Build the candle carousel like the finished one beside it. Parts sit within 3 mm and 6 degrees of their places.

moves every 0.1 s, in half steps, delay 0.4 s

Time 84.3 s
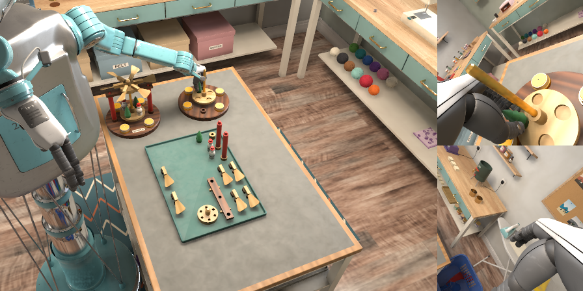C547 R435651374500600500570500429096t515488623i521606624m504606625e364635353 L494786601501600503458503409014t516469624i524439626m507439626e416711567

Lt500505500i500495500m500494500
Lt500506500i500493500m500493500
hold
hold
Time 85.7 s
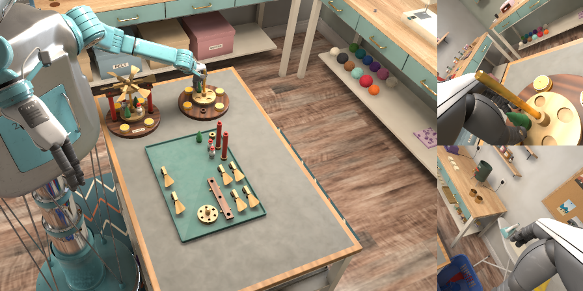C547 R435651374500600500570500429096t515488623i521606624m504606625e364635353 L494780601501600503458503409031t515476624i524430626m507431626e413707570

L510424462498504502500t500499500i500502500m500501500e502504496
L515460440500512502500e510504498
L525488416500520500500e514504498
L529506400498526500500
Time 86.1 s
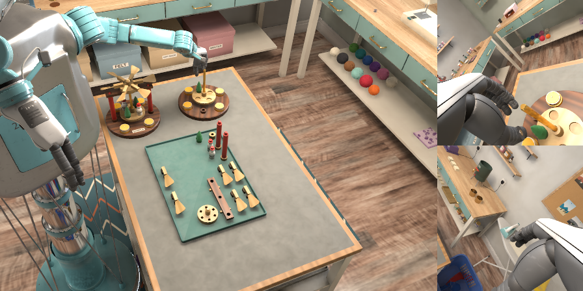C547 R435650374500600500570500429096t515488623i521606624m504606625e364635353 L495755598502600502458503409031t515476624i524430626m507431626e410704572

L531510392498530502500
L531510390498532502500
L531510390498532502500e536506496
L531510390498530500500e542504494
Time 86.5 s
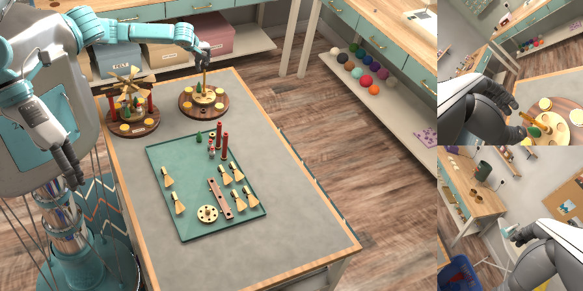C547 R435651374500600500570500429096t515488623i521606624m504606625e364635353 L499750584501600502449502414029t515475624i524432626m507431626e413705571

L531510390498530500500e548506490
L531510390498532500500e552508485
L531514392498530500500e556508483
L527518400498524500500
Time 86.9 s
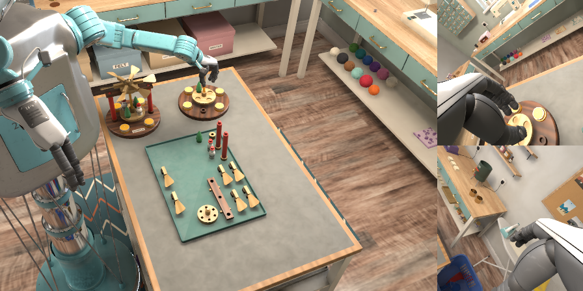C547 R435651374500600500570500429096t515488623i521606624m504606625e364635353 L505752561500600501431501428028t515475624i524432626m507431626e420707570

L523522414498518500500
L517524440498510500500
L512524464
L504518484
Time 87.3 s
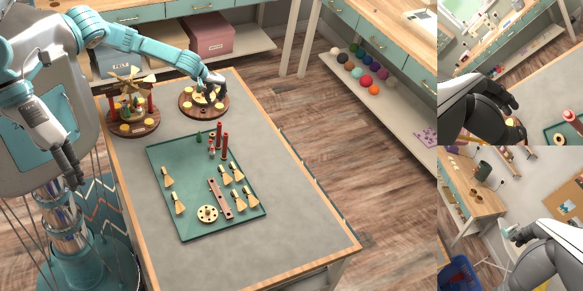C547 R435651374500600500570500429096t515488623i521606624m504606625e364635353 L512755536500600501416501445028t515475624i524432626m507431626e432709566

hold
hold
hold
hold
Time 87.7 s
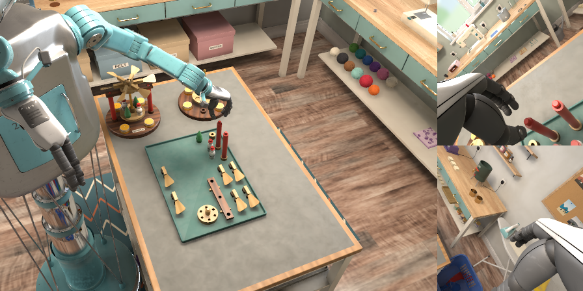C547 R435651374500600500570500429096t515488623i521606624m504606625e364635353 L515760527500600500414500449028t515475624i524432626m507431626e436712562

L502522502
L502546502
L500562500
L500562500t500497500i500504500m500503500e496514488
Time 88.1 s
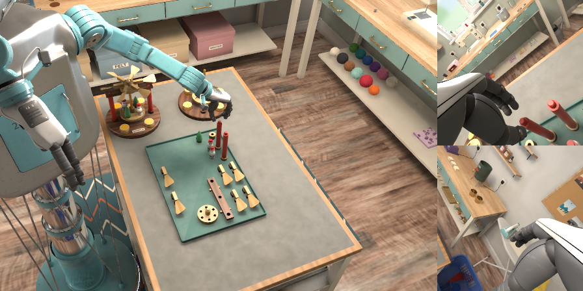C547 R435651374500600500570500429096t515488623i521606624m504606625e364635353 L515760527501600500414500449028t515475624i524432626m507431626e436712562

L500552500500502500500t500498500i500502500m500502500
L500536500t500494499i499504499m500503499
L498518500500500500500t499497500i500501500m500503500
L500506500t500497499i500503499m500502499
